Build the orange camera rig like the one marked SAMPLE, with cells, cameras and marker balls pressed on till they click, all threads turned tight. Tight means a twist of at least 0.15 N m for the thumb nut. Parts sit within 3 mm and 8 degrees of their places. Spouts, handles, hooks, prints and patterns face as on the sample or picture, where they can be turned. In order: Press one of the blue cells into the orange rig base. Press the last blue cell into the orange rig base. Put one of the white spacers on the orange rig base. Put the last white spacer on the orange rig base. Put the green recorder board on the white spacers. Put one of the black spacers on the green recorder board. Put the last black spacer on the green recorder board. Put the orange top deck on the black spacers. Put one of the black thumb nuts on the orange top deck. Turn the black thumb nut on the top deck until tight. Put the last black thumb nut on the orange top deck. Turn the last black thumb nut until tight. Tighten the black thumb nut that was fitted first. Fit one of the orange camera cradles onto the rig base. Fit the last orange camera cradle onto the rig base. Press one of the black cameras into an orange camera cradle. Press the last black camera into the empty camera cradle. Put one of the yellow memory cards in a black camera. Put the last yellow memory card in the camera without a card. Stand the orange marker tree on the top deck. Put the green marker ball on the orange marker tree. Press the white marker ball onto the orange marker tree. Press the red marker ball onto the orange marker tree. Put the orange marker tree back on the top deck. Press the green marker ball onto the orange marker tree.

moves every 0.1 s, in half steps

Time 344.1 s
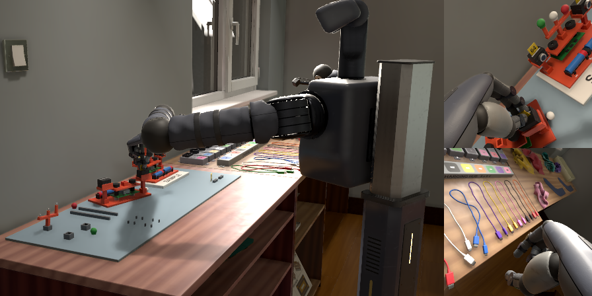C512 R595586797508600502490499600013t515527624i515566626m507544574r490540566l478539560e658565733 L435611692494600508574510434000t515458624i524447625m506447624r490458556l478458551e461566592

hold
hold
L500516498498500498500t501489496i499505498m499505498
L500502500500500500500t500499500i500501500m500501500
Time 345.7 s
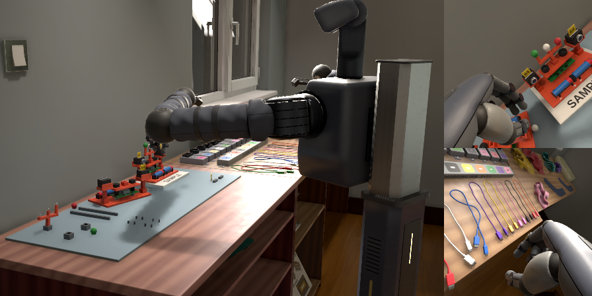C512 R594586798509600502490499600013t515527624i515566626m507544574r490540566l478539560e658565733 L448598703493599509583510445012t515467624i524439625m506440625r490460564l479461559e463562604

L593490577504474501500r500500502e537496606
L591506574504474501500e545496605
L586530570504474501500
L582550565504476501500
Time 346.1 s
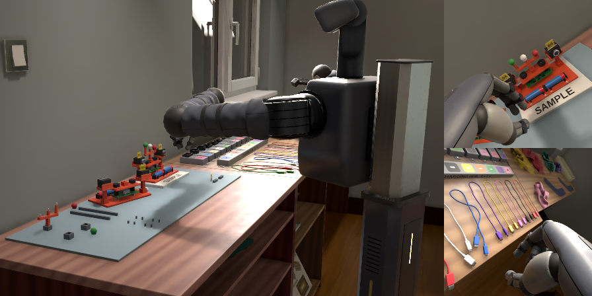C512 R594586798509600502490499600013t515527624i515566626m507544574r490540566l478539560e658565733 L470601721491599511593512464012t515467624i524439625m506440625r490460566l478461560e472562626

L581568563504476501500
L579574563504478501500
L573574558504480501500e581532575
L566570553504482501500e582526565
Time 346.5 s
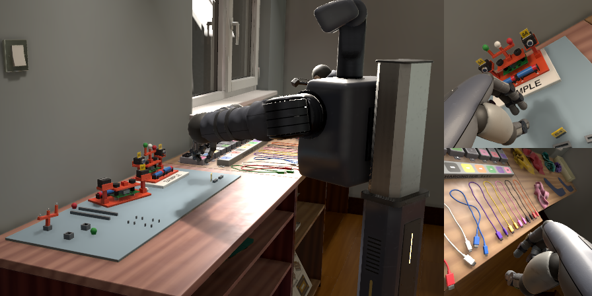C512 R594586798509600502490499600013t515527624i515566626m507544574r490540566l478539560e658565733 L484614732490599511597513478012t515467624i524439625m506440625r490460566l478461560e488570644

L551558541504486502500
L535546527502490502500
L517526512
hold
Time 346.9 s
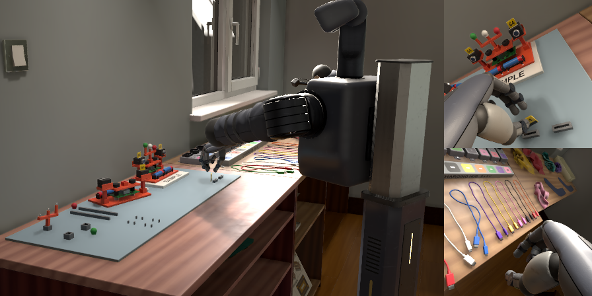C512 R594586798509600502490499600013t515527624i515566626m507544574r490540566l478539560e658564733 L492624739487598512598514486012t515467624i524439625m506440625r490460566l478461560e501574651

hold
hold
L500502500
L500506500
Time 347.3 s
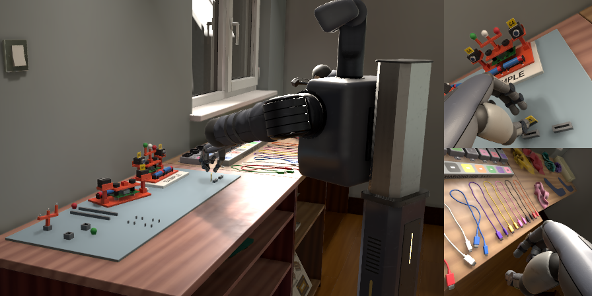C512 R594586798509600502490499600013t515527624i515566626m507544574r490540566l478539560e658564733 L492625739488598512598514486012t515467624i524439625m506440625r490460566l478461560e500574651

L500514500
L500518500
L500518498
L500516498
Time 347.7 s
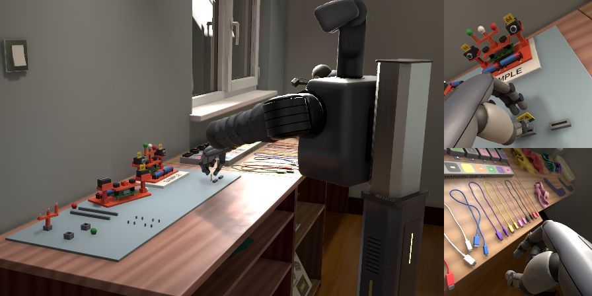C512 R594586798509600502490499600013t515527624i515566626m507544574r490540566l478539560e658564733 L492628739488598512598514486012t515467624i524439625m506440625r490460566l478461560e501576651

L500512500
hold
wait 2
Lt500496500i500504500m500504500
hold
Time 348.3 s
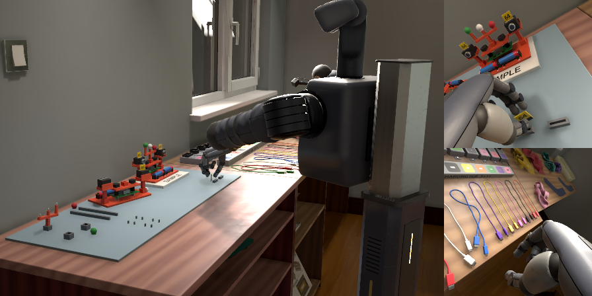C512 R594586798509600502490499600013t515527624i515566626m507544574r490540566l478539560e658564733 L492629739488598512598514486011t515466624i524440625m506440625r490460566l478461560e502576651

Li500504500m500504500
Lt500496500i500504500m500504500
Li500504500m500504500
Lt500497500i500505500m500504500
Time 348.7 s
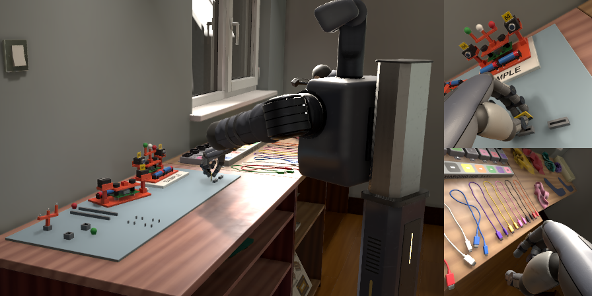C512 R594586798509600502490499600013t515527624i515566626m507544574r490540566l478539560e658564733 L492629739488598512598514486001t515462624i524445625m506446625r490460566l478461560e502576651

Li499504500m500504500
Lt501492497i499503498m500503498r500500499l501500499
Lt502483493i498506497m499506496r500500497l501500497
Lt503476489i497509495m499509494
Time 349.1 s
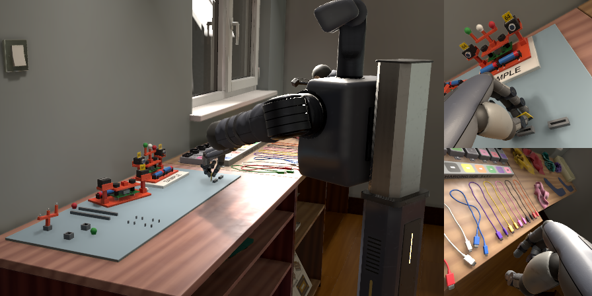C512 R594586798509600502490499600013t515527624i515566626m507544574r490540566l478539560e658564733 L492629739488598512598514486000t515461624i524447625m506447625r490460565l479461559e502576651

Lr500500497
Lt502479491i497511496r500500497l501500497
hold
Lt502480491i498511495r500500497
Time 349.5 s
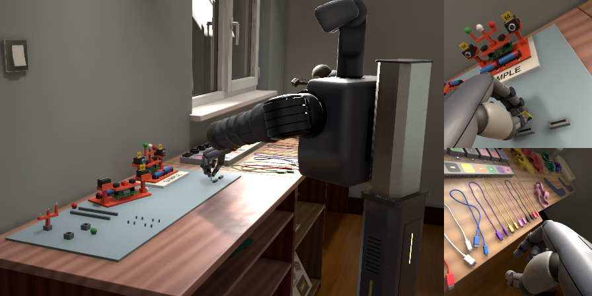C512 R594586798509600502490499600013t515527624i515566626m507544574r490540566l478539560e658564733 L492629739488598512598514486000t515459623i523447625m506447624r490460561l479461555e502576651

Lr500499497l500500498
L495494495
L487484488500502498500
L473470474500506498500r500499498l500499498
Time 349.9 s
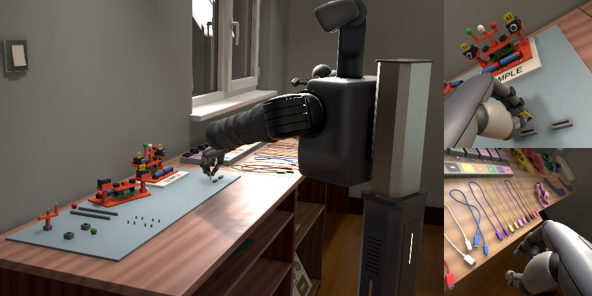C512 R594586798509600502490499600013t515527624i515566626m507544574r490540566l478539560e658564733 L491628738488599512598514485000t515459623i523447625m506447624r490459558l479461553e500576650

L453458456500510500500e424482448
L432448437500514500500e405476427
L417440423500518498500r499499499l500499499e399474408
L412436416500520498500e405472395
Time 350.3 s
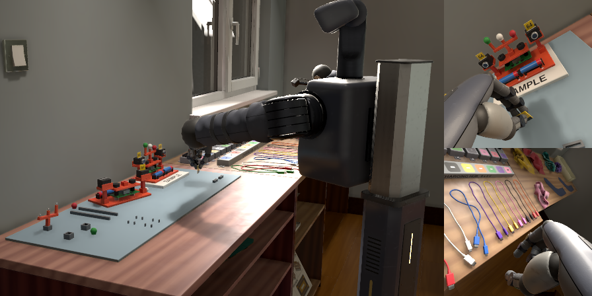C512 R594586798509600502490499600013t515527624i515566626m507544574r490540566l478539560e658565733 L478617726490599514596513476000t515459623i523447625m506447624r490458557l479460551e481572636

L410434416500520498500e417466392
L410438416500520498500e430466388
L410440416500518498500e443470384
L408452413500520500500e455472383
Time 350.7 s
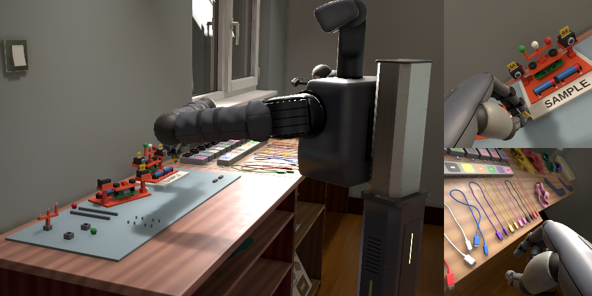C512 R594586798509600502490499600013t515527624i515566626m507544574r490540566l478539560e658565733 L461605710492599515592513463000t515459623i523447625m506447624r490458556l478459551e466565612

L406466413500520500500e467478385
L403482411500520498500e477486380
L401498408500522498500e487490381
L399510406500522498500
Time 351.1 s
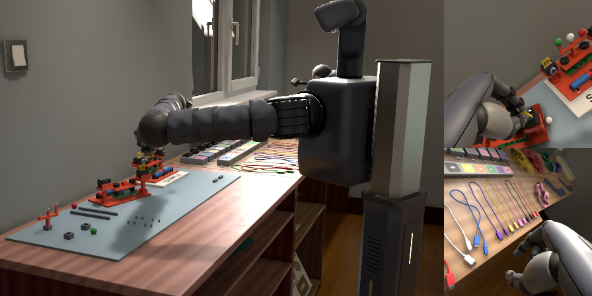C512 R594586798509600502490499600013t515527624i515566626m507544574r490540566l478539560e658565733 L438599689496599517585512448000t515459623i523447625m506447624r490458556l478459551e460561586

L399514406500522498500
L403514409500520500500
L408516413500520500500
L421520427500518500500
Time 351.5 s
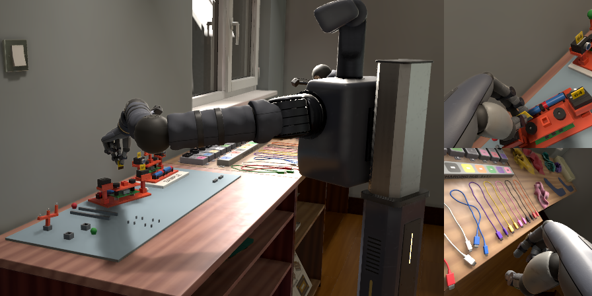C512 R594586798509600502490499600013t515527624i515566626m507544574r490540566l478539560e658565733 L418602669499599517576512436000t515459623i523447625m506447624r490458556l478459551e461561568

L440520446500512500500
L464516467500508500500
L486508486
hold
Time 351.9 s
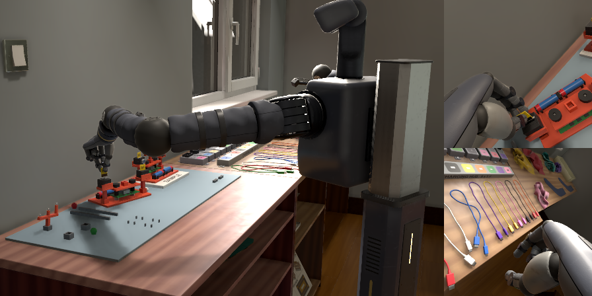C512 R594586798509600502490499600013t515527624i515566626m507544574r490540566l478539560e658565733 L409606661501598517571512431000t515459623i523447625m506447624r490458556l478459551e462561564

L502500500
hold
Lt501480491i499510496m499510495r500499499l500499500
L500502500498496502500
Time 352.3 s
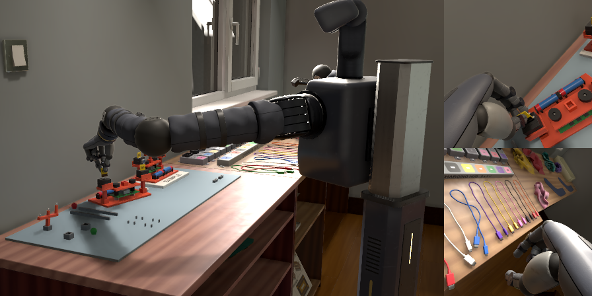C512 R594586798509600502490499600013t515527624i515566626m507544574r490540566l478539560e658565733 L409606661501599517571512431000t515459623i523447625m506447624r490458556l478459551e462561564

L500504500
L502508500498498502500
L500510500
L500510500e500496500
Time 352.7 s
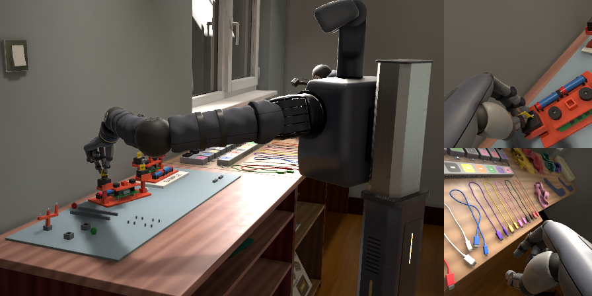C512 R594586798509600502490499600013t515527624i515566626m507544574r490540566l478539560e658565733 L409607661499599516572511432000t515459623i524447625m506447625r490457556l478458551e462562565

L500510500
L500508500
L502508500
L500504500
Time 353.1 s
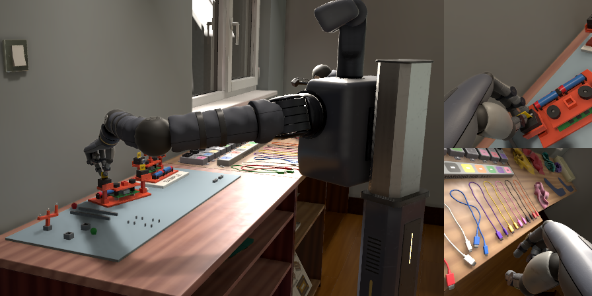C512 R594586798509600502490499600013t515527624i515566626m507544574r490540566l478539560e658564733 L409609661499599516573512432000t515459623i524447625m506447625r490457556l478458551e462562565

hold
hold
hold
L500508500
L500516500
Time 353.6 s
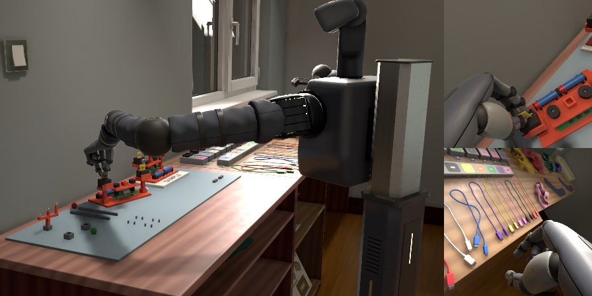C512 R594586798509600502490499600013t515527624i515566626m507544574r490540566l478539560e658564733 L409610661499599516573512432000t515459623i525447625m506447625r490457556l478458551e462562565

L500520500
L500520498
L500528498
L500534498
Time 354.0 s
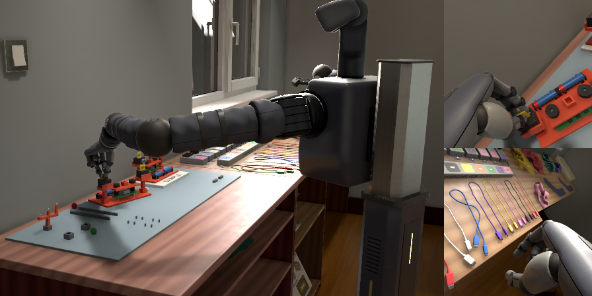C512 R595586797508600502490499600013t515527624i515566626m507544574r490540566l478539560e658564733 L409611662498599517572513432000t515458623i525447625m506447624r490457556l478458551e462562565

hold
Lt503480491
hold
hold
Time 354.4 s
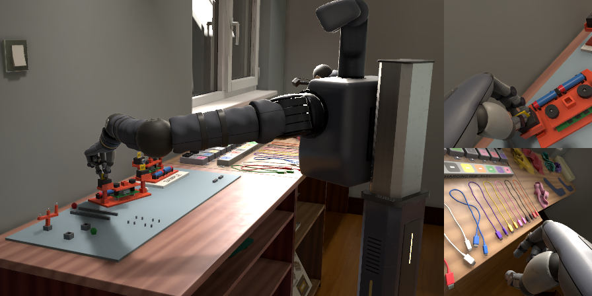C512 R595586797508600502490499600013t515527624i515566626m507544574r490540566l478539560e658564733 L409611662498598517572514432000t515458623i525447625m506447624r490457556l478458551e462563565

L498532498496490498500
L498532498496482498500
hold
hold
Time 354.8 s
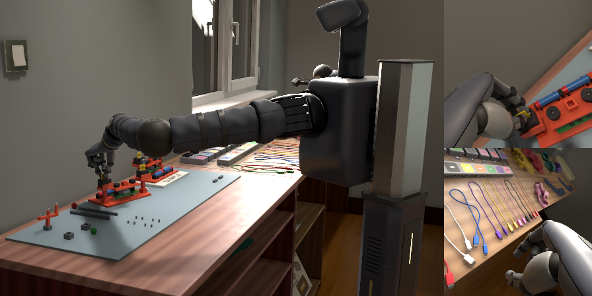C512 R595586797508600502490499600013t515527624i515566626m507544574r490540566l478539560e658564733 L409611662496598517577514438000t515458623i525447625m506447624r490457556l478458551e462563565

L500532498496498498500
hold
hold
L498532498
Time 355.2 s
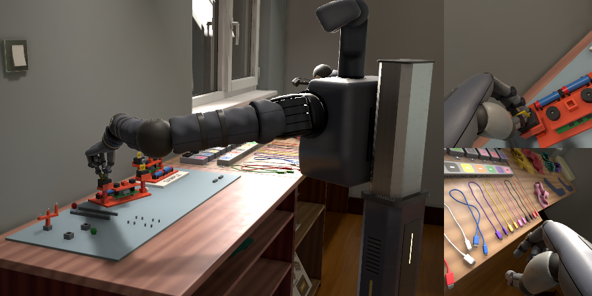C512 R595586797508600502490499600013t515527624i515566626m507544574r490540566l478539560e658564733 L409611662496598517578514439000t515458623i525447625m506447624r490457556l478458551e462563565

L498530498t502485494i497507497m500508496
L500516498498500498500t501495498i499503499m500503499
L500502500500500500500t500501500i500499500m500499500
L500500500t500502500i501498500m500498500
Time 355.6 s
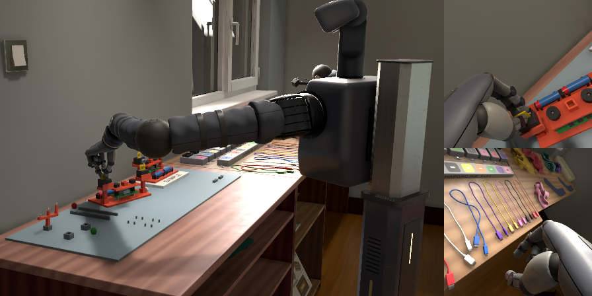C512 R594586798509600502490499600013t515527624i515566626m507544574r490540566l478539560e658565733 L409611662496598517578514439000t515460623i524446625m506446625r490457556l478458551e463563564

L500500500t500503500i501497500m500497500
Lt500503500i500496500m500496500
Lt500503500i500497500m499497500
L500490500t500503500i500496500m500497500r500501504l500501503
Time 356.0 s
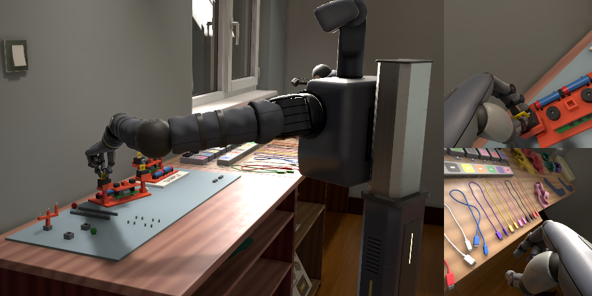C512 R594586798509600502490499600013t515527624i515566626m507544574r490540566l478539560e658564733 L409611662496598517578514439006t515463623i525442625m506442624r490457556l478458551e463563564

L500478500t500503501i499497501m500498501
L500458498t500503501m500498501r500502507l501502506
L497448494500498500500i499499500r500500504l501501503
L489450478498496502500r500499503l500500503
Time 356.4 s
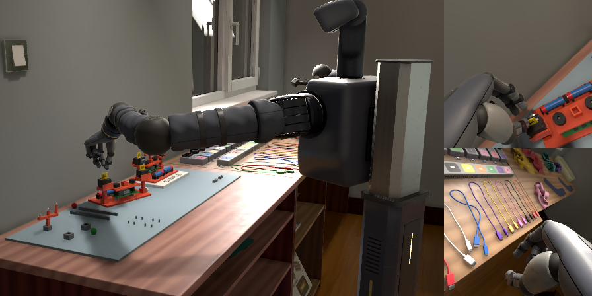C512 R594586798509600502490499600013t515527624i515566626m507544574r490540566l478539560e658564733 L409602661496598517578514439012t515466624i524440625m506440625r490459562l478460556e462561564

L479464457494492501500t500501500r500500502l500500502
L465486431490488503500r500500502
L455508409486486502500e511486461
L449524397486484502500r500501501l501500501e514488457
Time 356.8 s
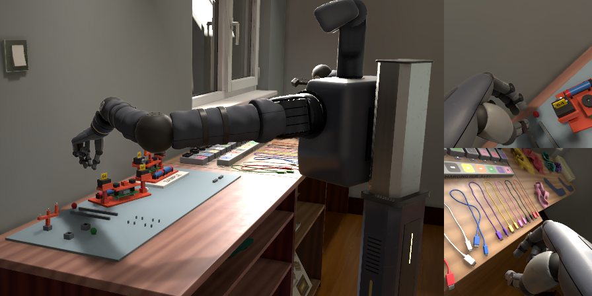C512 R594586798509600502490499600013t515527624i515566626m507544574r490540566l478539560e658565733 L402600647493599510582511445013t515467624i524439625m506440625r490458564l478460558e464558558

L445530392486482502500r500501501
L446532390484482502500
L445530392484482502500r500501501l500501501
L449532399484482502500
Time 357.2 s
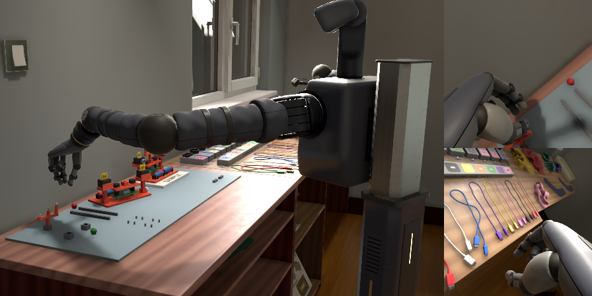C512 R594586798509600502490499600013t515527624i515566626m507544574r490540566l478539560e658565733 L391606624491600498589507455013t515467624i524439625m506440625r490460565l479461559e467557551

L454532407486484502500
L463530429488488500500
L474526450492492501500
L487516476
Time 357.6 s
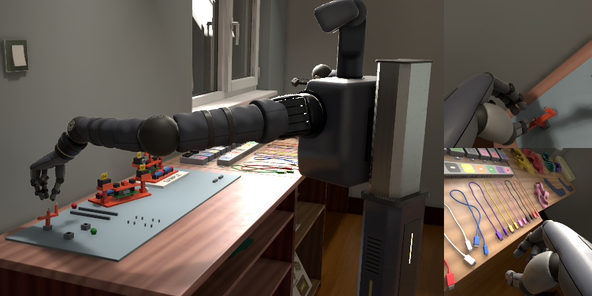C512 R594586798509600502490499600013t515527624i515566626m507544574r490540566l478539560e658565733 L382613607491599488593504463013t515467624i524439625m506440625r490460566l478461560e467558549

L497506492
hold
hold
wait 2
L500502500t500503500i500497500m500496500
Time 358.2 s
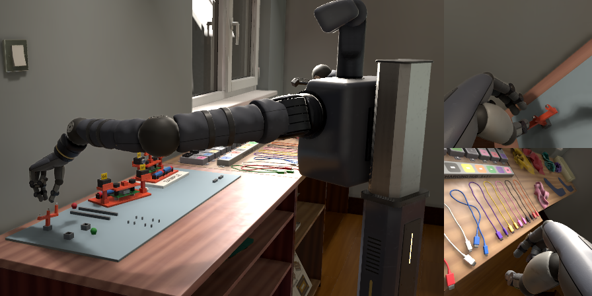C512 R594586798509600502490499600013t515527624i515566626m507544574r490540566l478539560e658565733 L382613607491599488593504463013t515467624i524439625m506440625r490460566l478461560e468558549

L500508500
L500516500m500497500
L500522500500500498500
L500528500
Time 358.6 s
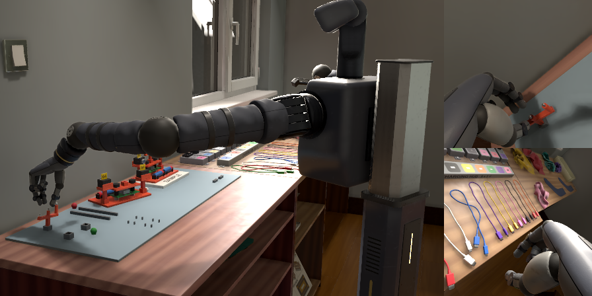C512 R594586798509600502490499600013t515527624i515566626m507544574r490540566l478539560e658565733 L382617606492599488593503463019t515470624i524437625m506436625r490460566l478461560e467559549

L502532500
L502534500
L500532500
L500528500
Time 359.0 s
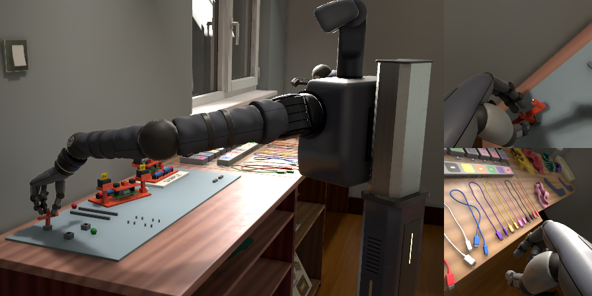C512 R594586798509600502490499600013t515527624i515566626m507544574r490540566l478539560e658565733 L382624607492599488593503463019t515470624i524437625m506436625r490460566l478461560e467561550

L500520500
L500512498
hold
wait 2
Lt500496500i500504500m500505500
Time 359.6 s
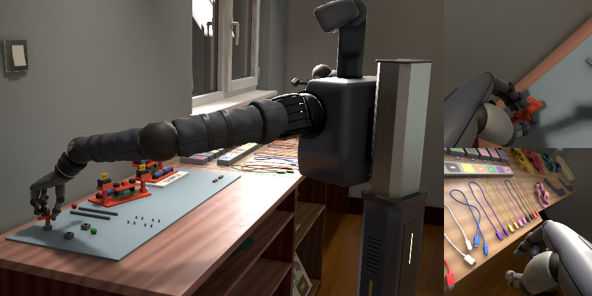C512 R594586798509600502490499600013t515527624i515566626m507544574r490540566l478539560e658565733 L382626606492599488593503463019t515470624i524437625m506436625r490460566l478461560e467561550

hold
Li500504500m500505500
Lt500497500i500504500m500505500
Lt500497500i500504500m500505500
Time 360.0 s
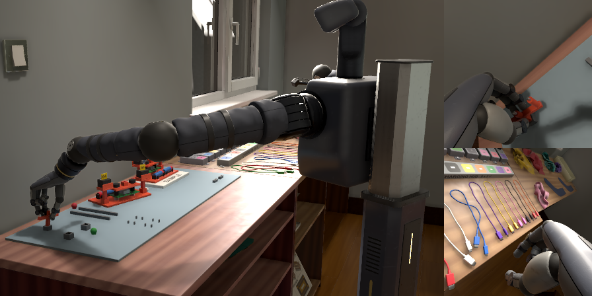C512 R594586798509600502490499600013t515527624i515566626m507544574r490540566l478539560e658565733 L382626606492599488593503463009t515466624i524441625m506442626r490460566l478461560e467561550

Lt500497500i500504500m500505500
Lt500501500i500505500m500500499
Lt501495498i499502499m500503498
Lt502485495i498505497m500507496r500499498l501499498
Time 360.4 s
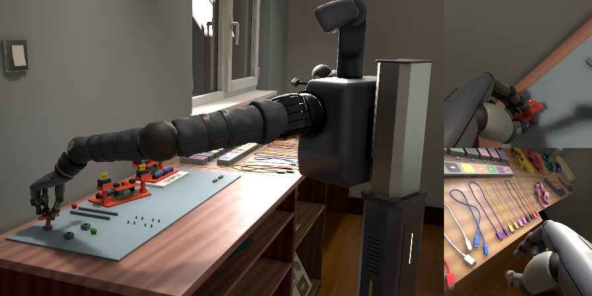C512 R594586798509600502490499600013t515527624i515566626m507544574r490540566l478539560e658565733 L382626606492599488593503463007t515467625i524445626m506444626r490460566l478461560e467561550

Lt503476491i498509496m499511495r500500497
Lt503475490i498511495m499512494l501499497
Lr500500497
Lr500500497l501500498
Lt502477490r500500497l500500498
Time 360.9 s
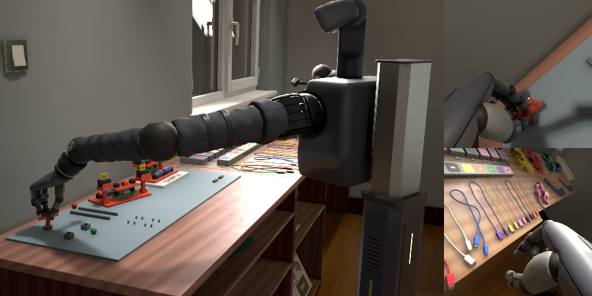C512 R594586798509600502490499600013t515527624i515566626m507544574r490540566l478539560e658565733 L382626606492599488593503463004t515463624i524444625m506445625r490460562l479460556e467561550

Lr500500497l500500498
L500494500
L500484500r500499497l500499498
L500466500
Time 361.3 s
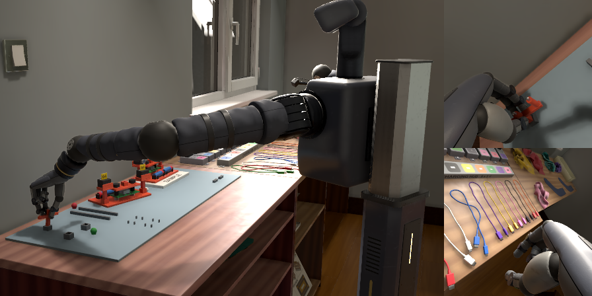C512 R594586798509600502490499600013t515527624i515566626m507544574r490540566l478539560e658565733 L382624606492599488593503463004t515463624i524444625m506445625r490460559l479460554e467561550

L502448500e501480492
L511436507500502500500r500499498l500499498
L526434519500504498500
L548442536502506498500
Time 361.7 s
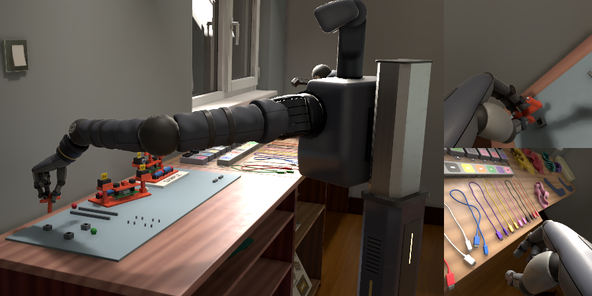C512 R594586798509600502490499600013t515527624i515566626m507544574r490540566l478539560e658565733 L384614608492599488593503462004t515463624i524444625m506445625r490459557l478459552e468557548

L570450551502510498500r499498499
L586458566504512497500
L593462573505512495500
L593470579505514495500
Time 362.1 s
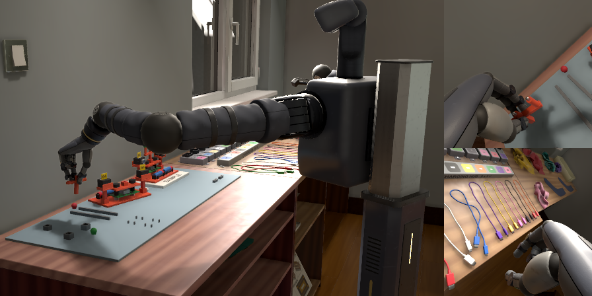C512 R594586798509600502490499600013t515527624i515566626m507544574r490540566l478539560e658565733 L402603621493599492589503455004t515463624i524444625m506445625r490457556l478458551e469555545

L586478584504514497500
L570488594504514497500e481500540
L551498603505514495500
L533510615505516495500
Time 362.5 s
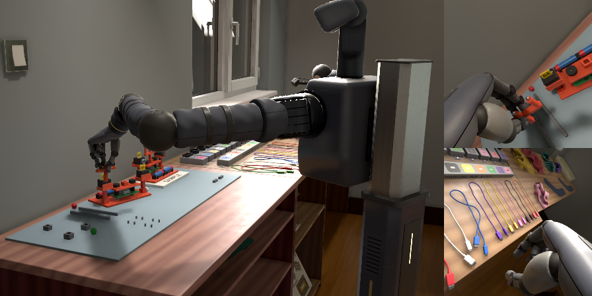C512 R594586798509600502490499600013t515527624i515566626m507544574r490540566l478539560e658564733 L417600641495600496584502446004t515463624i524444625m506445625r490457556l478458551e465556553

L520520622503516494500
L515524621503514494500
L513526615504512497500
L510526596504510499500e492514578
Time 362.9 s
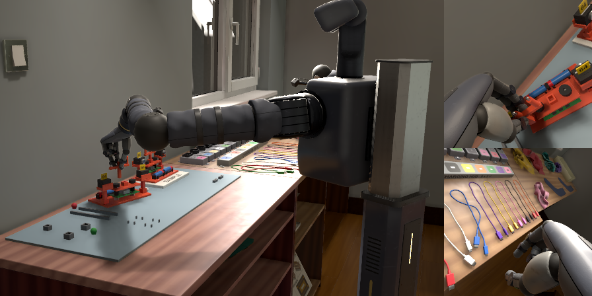C512 R594586798509600502490499600013t515527624i515566626m507544574r490540566l478539560e658564733 L421604667498600498578500437004t515463624i524444625m506445625r490457556l478458551e461560574

L507526569504508499500e496510558
L505518541e500508534
L502510516e500506514
Le500500502
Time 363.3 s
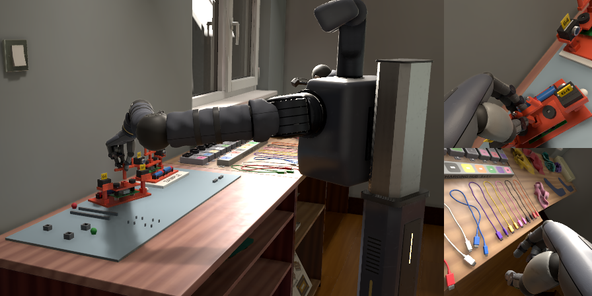C512 R594586798509600502490499600013t515527624i515566626m507544574r490540566l478539560e659564733 L422609677499600500576500435004t515463624i524444625m506445625r490457556l478458551e460562582

hold
hold
L502502500500502500500
L502504500502502502500
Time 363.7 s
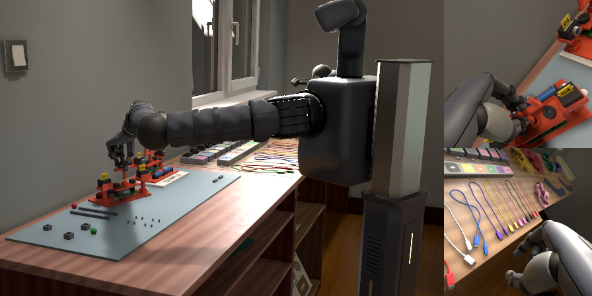C512 R594586798509600502490499600013t515527624i515566626m507544574r490540566l478539560e658564733 L422609677499600500575501434004t515463624i524444625m506445625r490457556l478458551e460562582

L500506498501502504500
L500508498
L500508500t501478491i498511496m499513494
L500510500
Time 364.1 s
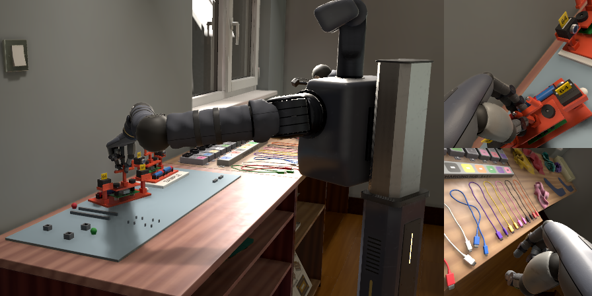C512 R594586798509600502490499600013t515527624i515566626m507544574r490540566l478539560e658564733 L422610677497600500575502434004t515463624i524444625m506445625r490457556l478458551e460563582

L500510500
L500510500
L500514500
L500516500
